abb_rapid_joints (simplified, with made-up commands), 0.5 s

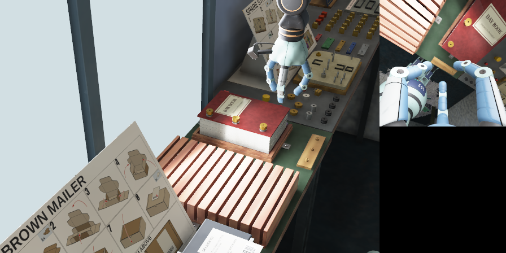R joints -17 2 121 -4 49 88, 346 103 215, 0 -1 -100, 37 -93 1, 50, tips 0 -33 146, 29 16 147, -28 16 146. Torso joints 259. Base. Camera -257 1131 894, 55 -62 -56, -74 -67 0
MoveAbsJ [-16.8,1.8,120.9,-4.0,48.9,87.8], v10, fine, tool0;
g_MoveTo 49.7;
Set_thumb [0.0,-32.9,146.2];
Set_index [28.6,16.4,146.6];
Set_middle [-28.5,16.2,146.2];
Set_torso [258.9];
Set_base [0.0,0.0,0.0];

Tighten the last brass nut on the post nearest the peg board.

MoveAbsJ [-16.8,1.0,120.8,-3.9,50.0,87.7], v20, fine, tool0;
Set_thumb [0.0,-33.0,146.2];
Set_index [28.9,16.3,146.4];
Set_middle [-28.1,16.7,146.1];
